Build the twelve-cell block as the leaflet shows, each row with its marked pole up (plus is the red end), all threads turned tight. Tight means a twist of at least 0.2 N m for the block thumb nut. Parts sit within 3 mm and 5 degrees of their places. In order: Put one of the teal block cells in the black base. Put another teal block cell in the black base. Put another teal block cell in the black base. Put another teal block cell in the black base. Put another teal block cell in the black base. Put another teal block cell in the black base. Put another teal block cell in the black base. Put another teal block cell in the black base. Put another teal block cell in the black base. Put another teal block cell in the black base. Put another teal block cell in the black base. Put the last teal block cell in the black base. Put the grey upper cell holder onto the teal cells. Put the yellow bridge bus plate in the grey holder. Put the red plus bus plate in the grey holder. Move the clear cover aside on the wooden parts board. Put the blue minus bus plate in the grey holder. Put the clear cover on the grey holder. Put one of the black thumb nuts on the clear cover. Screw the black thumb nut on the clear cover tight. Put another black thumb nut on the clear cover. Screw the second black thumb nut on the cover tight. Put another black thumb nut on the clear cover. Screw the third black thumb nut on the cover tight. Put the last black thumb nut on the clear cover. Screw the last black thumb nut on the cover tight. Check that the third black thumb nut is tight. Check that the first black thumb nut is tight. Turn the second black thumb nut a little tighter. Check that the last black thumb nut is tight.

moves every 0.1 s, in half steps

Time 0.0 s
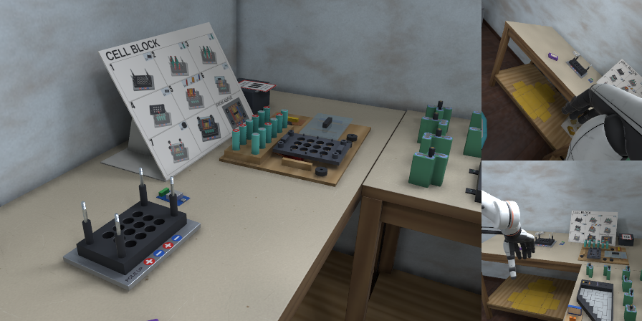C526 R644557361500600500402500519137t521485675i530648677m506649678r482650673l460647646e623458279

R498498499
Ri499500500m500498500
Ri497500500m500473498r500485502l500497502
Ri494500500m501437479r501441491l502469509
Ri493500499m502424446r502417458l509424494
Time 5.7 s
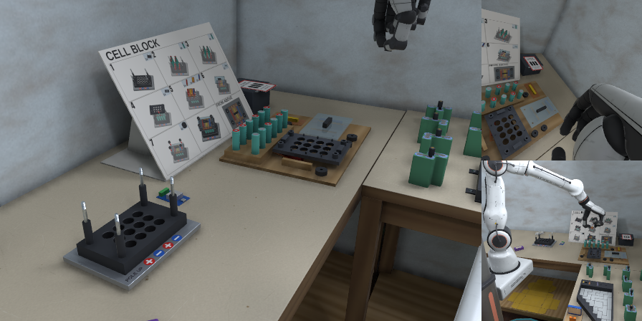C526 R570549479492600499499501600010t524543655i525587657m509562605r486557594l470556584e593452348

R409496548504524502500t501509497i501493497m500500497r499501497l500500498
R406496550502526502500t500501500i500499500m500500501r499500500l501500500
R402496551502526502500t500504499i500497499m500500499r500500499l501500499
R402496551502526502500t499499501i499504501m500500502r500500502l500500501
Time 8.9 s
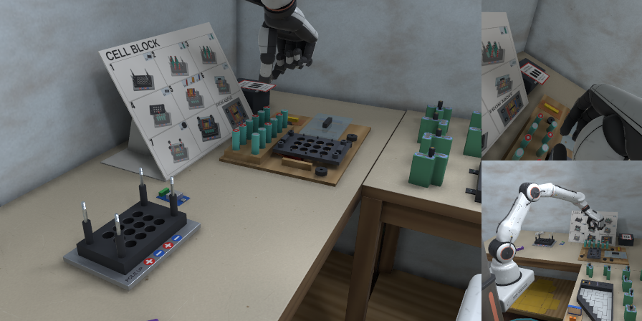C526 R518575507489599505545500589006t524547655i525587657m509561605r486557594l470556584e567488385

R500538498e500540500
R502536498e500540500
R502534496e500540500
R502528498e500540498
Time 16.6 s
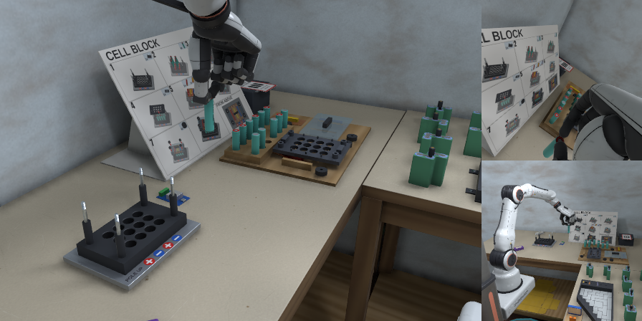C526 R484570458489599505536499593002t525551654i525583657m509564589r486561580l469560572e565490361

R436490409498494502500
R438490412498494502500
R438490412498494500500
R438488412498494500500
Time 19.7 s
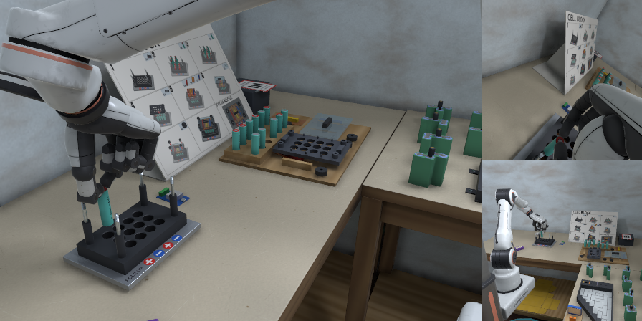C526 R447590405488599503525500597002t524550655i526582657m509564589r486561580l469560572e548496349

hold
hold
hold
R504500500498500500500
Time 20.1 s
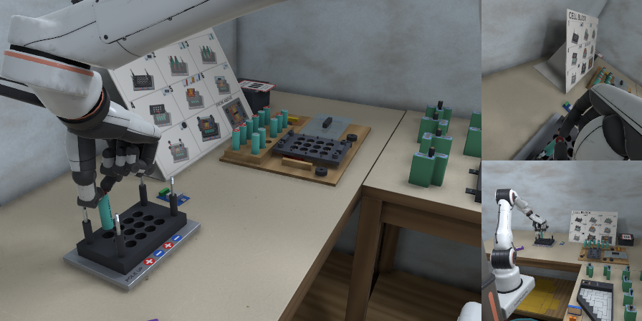C526 R447591405488599503525500597002t524550655i526582657m509564589r486561580l469560572e547496349

R504504500t501508496i501493497
R502508500498500502500
R502510500496500502500
R502510500
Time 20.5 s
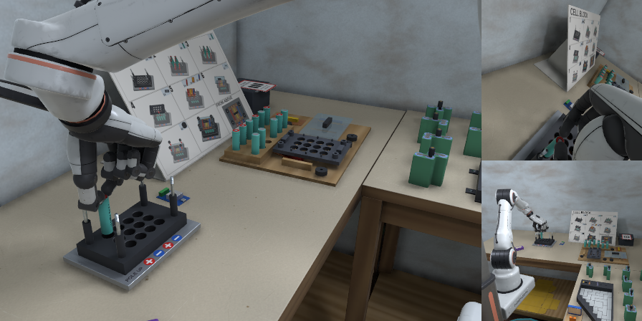C526 R447593405488599501525502597002t524551655i525583657m509564589r486561580l469560572e547497349

R502508500
R502508500
R502510500
R504510500
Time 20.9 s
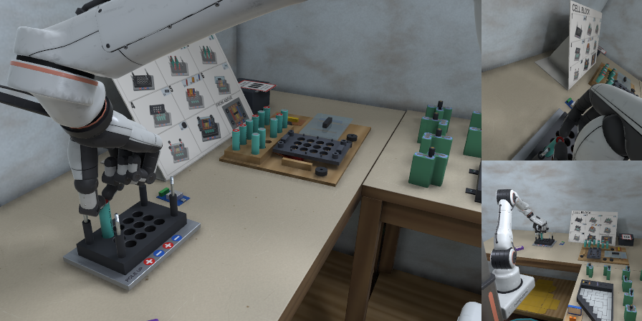C526 R447595405488599501525502597002t524550655i525583657m509564589r486561580l469560572e547497350

R502510500
R502508500
R502510500
R504508500
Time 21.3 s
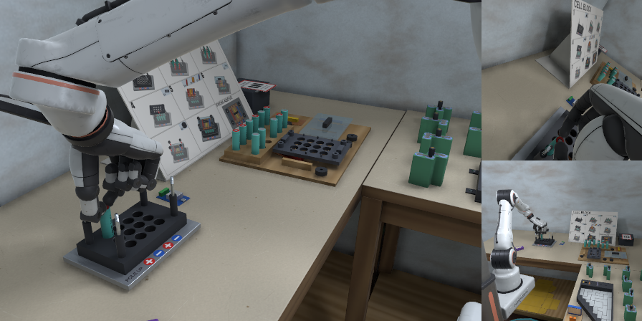C526 R447598405488599501525502597002t524550655i525583657m509564589r486561580l469560572e546498350

R504508500
R502498500
hold
R502496500
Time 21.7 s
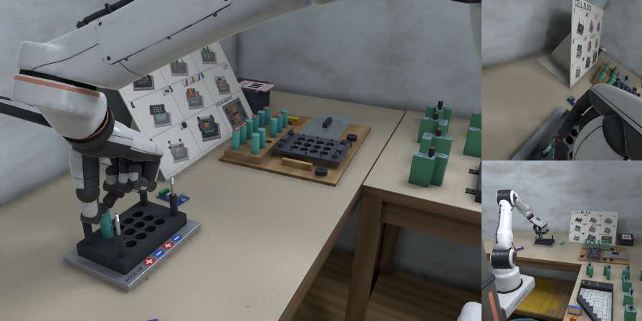C526 R447598405488599501525502597002t524551654i526582657m509564589r486561580l469560572e546498350

hold
hold
hold
Rt501505498i501495498
Rt500501500i500499500
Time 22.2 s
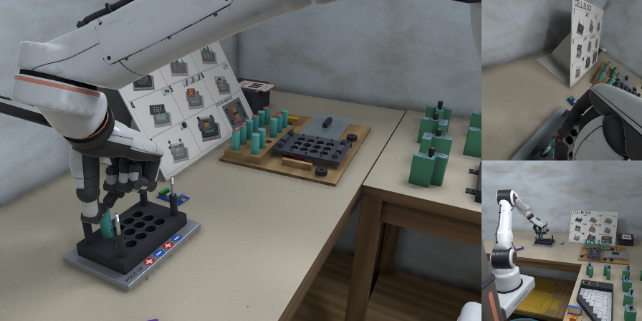C526 R447598405488599501525502597002t524551655i526582657m509564589r486561580l469560572e546498350

Rt500499500i500501500
Rt500498500i500502500
Rt500497500i500503500
Rt500497500i499503500m500498506r500497504l501497503
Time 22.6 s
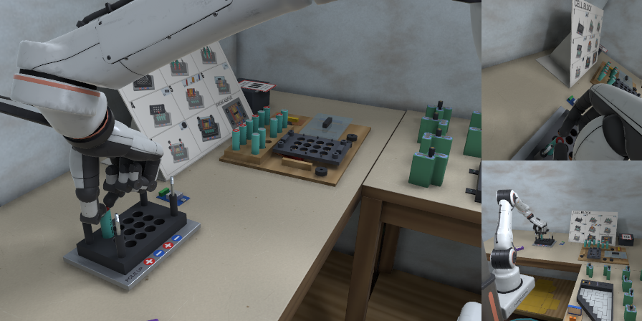C526 R447598405488599501525502597004t524549655i526584657m509564589r486561580l469560572e546498350

Rm500497510r500496505l500498504
Rm500498511r500497509l501497508
Rm500500505r500499507l500499505
Rm500500503r500500506l501500503
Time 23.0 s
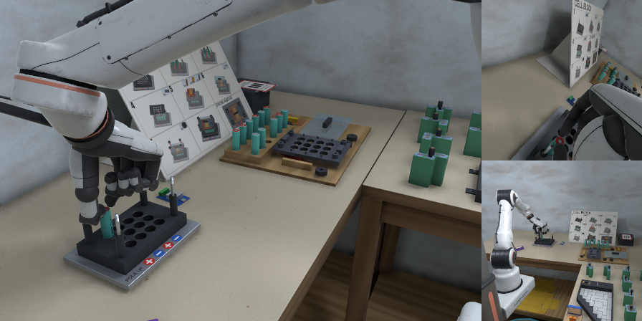C526 R447598405488599501525502597006t524547655i525586657m509561600r486557587l469556579e546498350

R502492500m500500503r500500503l501500502
R504474502r500500503l501500502
R509456513m500500503r500500503l500500502
R524450536500498500500m500501503l500500502
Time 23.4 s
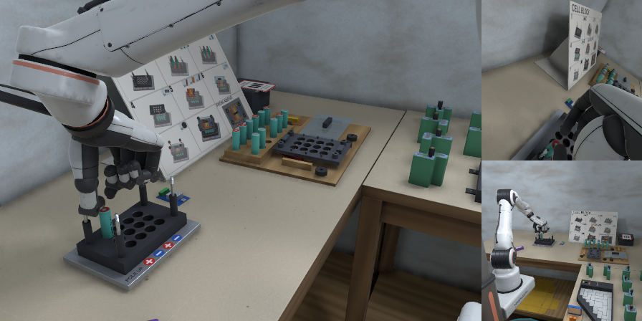C526 R447595405488599501525502597006t524547655i525586657m509561603r486557592l470556582e548496350

R536456559500496500500
R549472579500494500500l501499502
R554488590500492500500
R556498594502494500500
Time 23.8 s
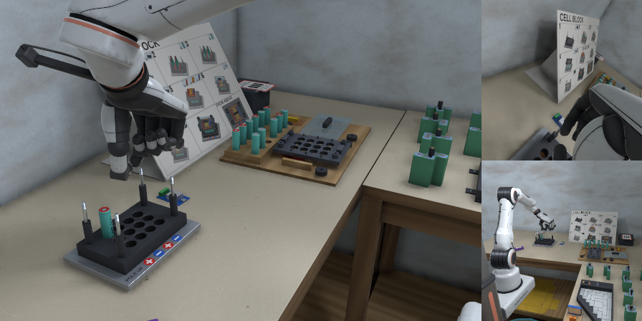C526 R455587419488599500522503598006t524547655i525586657m509562605r486557594l470555584e555493353

R558500594502494500500
R558502592502494500500
R558500592502494500500
R558500594504492500500
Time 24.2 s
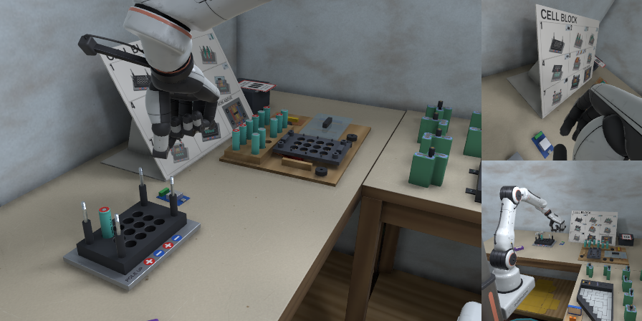C526 R467588440488599499516503599006t524547655i525586657m509562605r486557594l470555585e561492359

R558502594504494500500
R556504594502494500500
R554502592502494500500
R558502594504494500500
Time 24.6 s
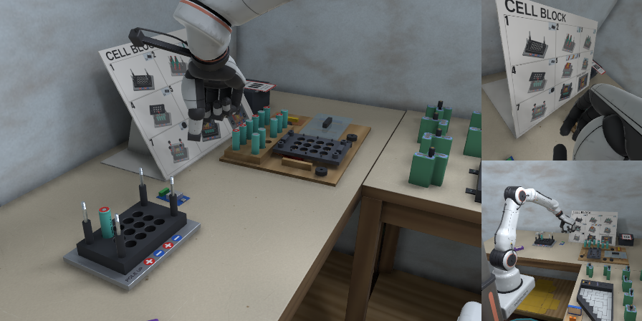C526 R480589463489599499510502599006t524547655i525586657m509562605r486557594l470555585e564492365

R556502594504494500500
R556504594504494500500
R554508592504494502500
R552516586502494502500
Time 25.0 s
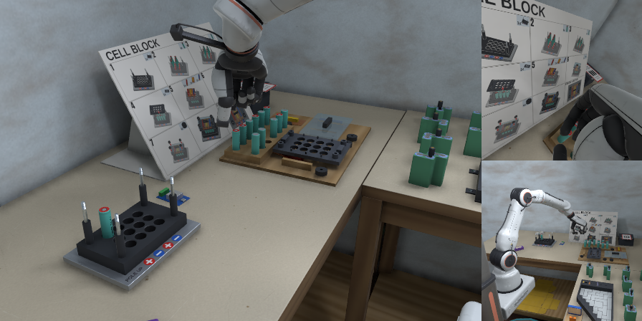C526 R491590481488599499505501600006t524547655i525586657m509562605r486557594l470555585e566495374

R545526573502494500500
R527532544
R511530519
R502516504
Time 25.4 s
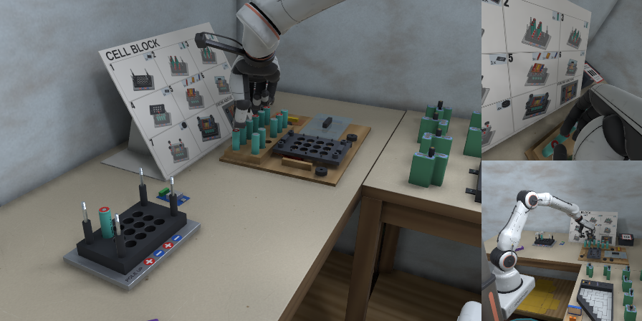C526 R499596495488599499502501600006t524547655i525586657m509562605r486557594l470555585e566499381

hold
R500498498502500500500
hold
hold
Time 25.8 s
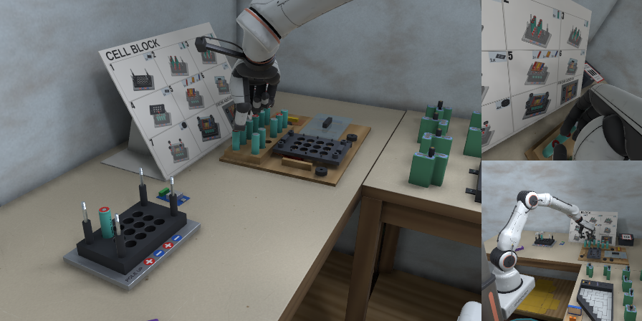C526 R499597495488599500502500600006t524547655i525586657m509562605r486557594l470555585e565499381

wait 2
R500498496
hold
R500498496
R500498498
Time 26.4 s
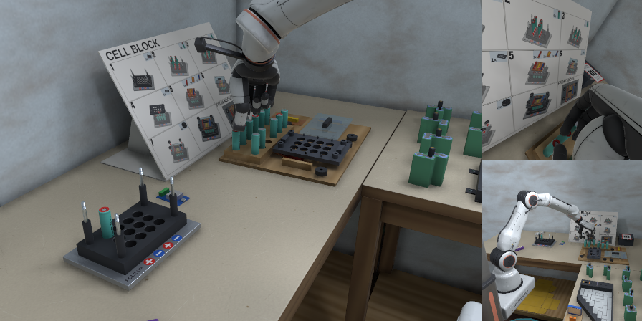C526 R498597494488599500502500600006t524547655i525586657m509562605r486557594l470555585e565499381

hold
hold
R500504498
R500510498
R500514500
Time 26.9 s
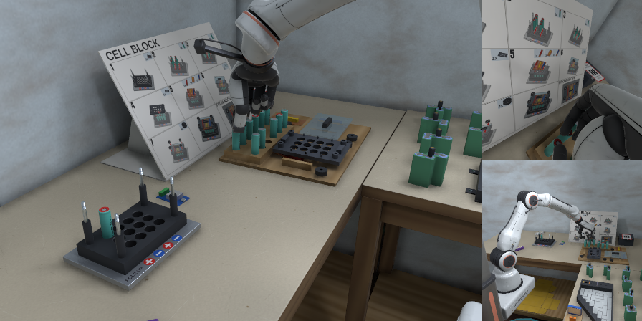C526 R498598494488599500502500600006t524547655i525586657m509562605r486557594l470555585e565499381

R500514500
R500508500
hold
hold
hold
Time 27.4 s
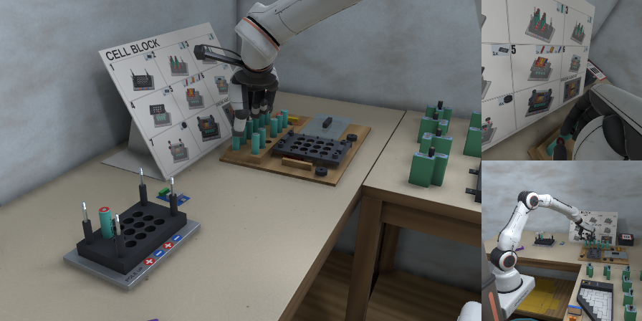C526 R498601495488599500502500600006t524547655i525586657m509562605r486557594l470555585e565500382

Rt501504500i501496500
Rt501505500i501495500
Ri501494500
Rt500503500i501494500
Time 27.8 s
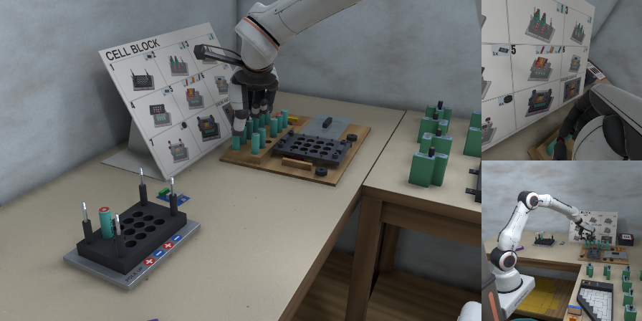C526 R498601495488599500502500600001t525550655i526583657m509562605r486557594l470555585e565500382

Rt500501499i500498498r500500499l500500499
Rt500504497i500496496m500500496r500500496l500501497
Rt501507496i501493495m500499495l501500496
Rr500500496l501501496
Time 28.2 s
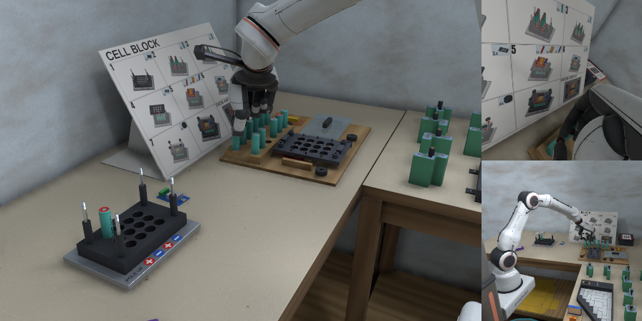C526 R498601495488599500502500600001t525550655i526582657m509561601r486557590l470556581e565500382

Rt501508497m500500495r500500496l501501496
Rm500500495r500500496
Rm500500496r500501496l500501497
Rm500500496r500501496l500501497
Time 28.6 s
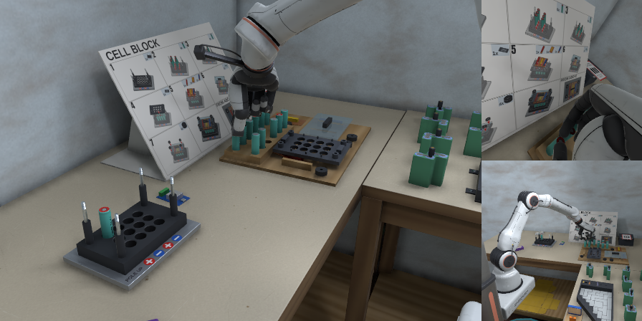C526 R498601495488599500502500600001t525550655i526582657m509561596r486557586l470557577e565500382

Rm500500496r500501496l500501497
R502494498m500500496r499501496l500501497
R502478498m500501497r499501497l500501497
R498462494
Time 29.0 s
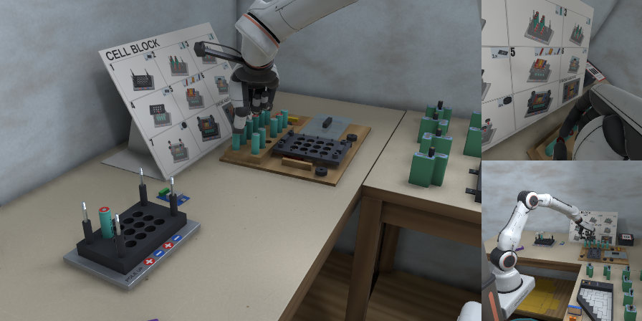C526 R498598495488599500502500600001t525550655i526582657m509562591r486559581l469559573e565499381

R491454481m500502498r500502498l500501499
R482460463500502500500
R470470436500506500500
R458476415500506500500
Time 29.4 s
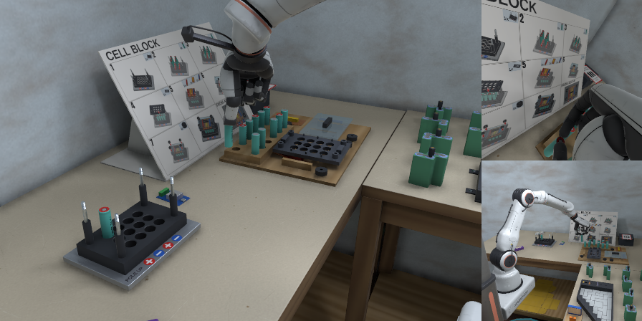C526 R493590484488599501505500600002t525550655i526582657m509564589r486560580l469560572e566495375

R454484405500506500500
R453488403498506500500
R453490403498506498500
R454492405498506498500
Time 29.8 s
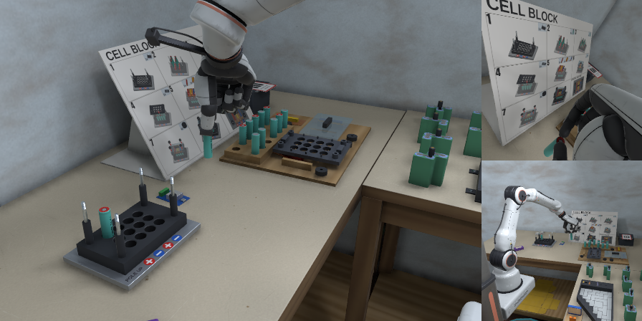C526 R482588464488599502509499600002t525550655i526582657m509564589r486560580l469560572e566492365

R452492405498506500500
R453492403498506500500
R453490403498506500500
R453492403498506500500
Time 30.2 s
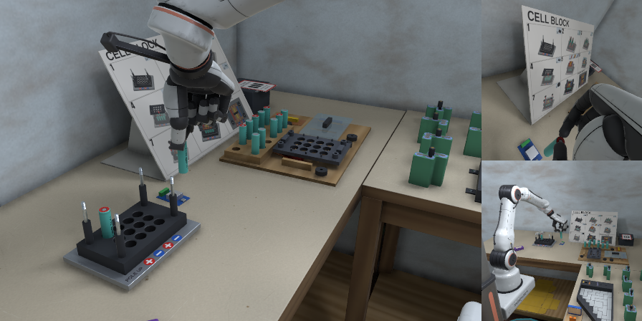C526 R472586443488599503515499599002t525550655i526582657m509564589r486560580l469560572e564490357

R454492405498506500500
R455492403496506500500
R453492403496506500500
R452494405498506500500
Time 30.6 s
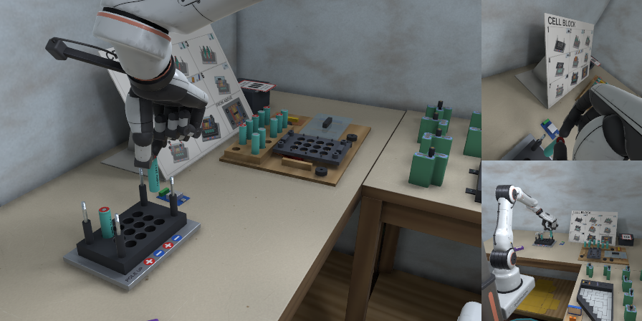C526 R462584422488599503520499598002t525550655i526582657m509564589r486560580l469560572e561490352

R452496405498506500500
R456504409498506500500
R465516423498506500500
R474528444
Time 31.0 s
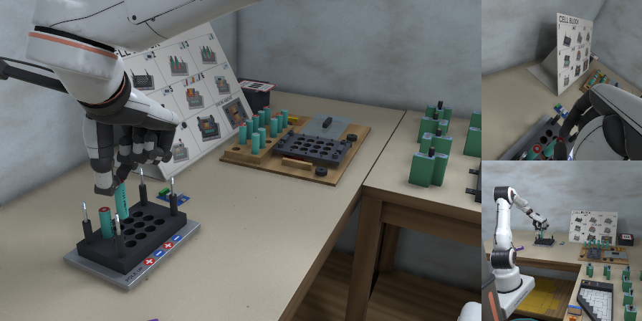C526 R453586406488599504524499597002t525550655i526582657m509564589r486560580l469560572e554492348

R486534473
R499532492
R502518500
R504504500
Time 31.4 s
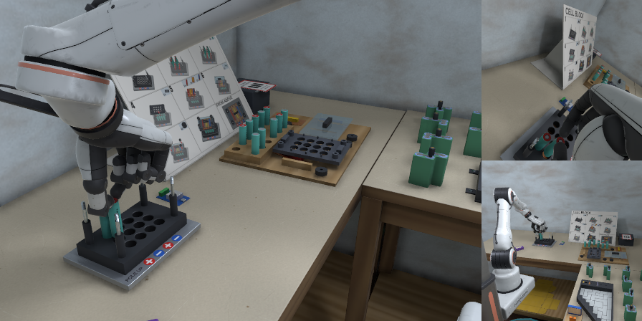C526 R451592402489599504524499597002t525550655i526582657m509564589r486560580l469560572e551494347

hold
hold
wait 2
R502498502
R504498502
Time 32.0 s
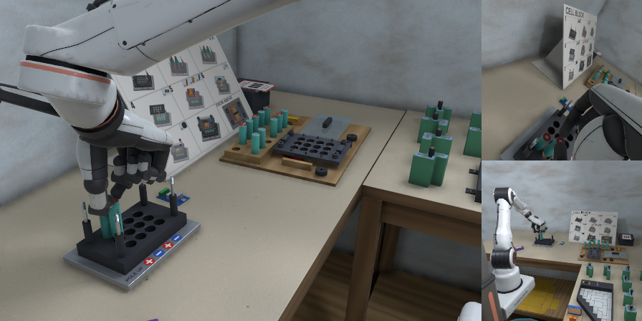C526 R451592402488599503524500597002t525550655i526582657m509564589r486560580l469560572e551494347

hold
hold
hold
R502500500498500500500t500508496i501493497r499501499
R502504500
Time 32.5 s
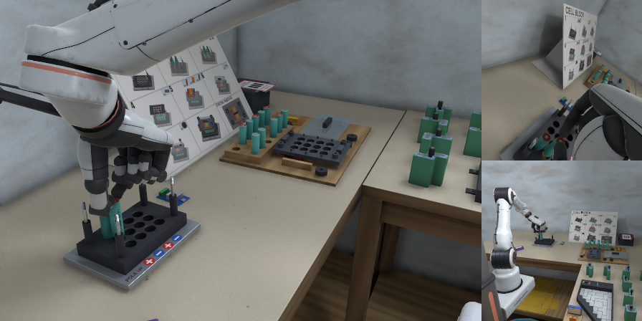C526 R452593402489599503524500597002t524550655i526582657m509564589r486560580l469560572e551494347

R504508500498502502500
R504510500
R504510500
R502508500
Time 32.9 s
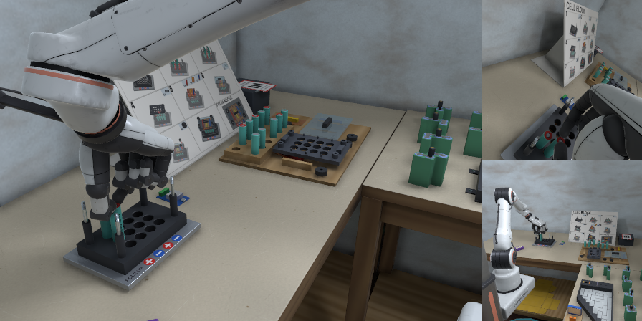C526 R452595402488599502525501597002t524550655i525582657m509564589r485561579l469560572e551494348

R502508500
R502508500
R504510500
R504508500
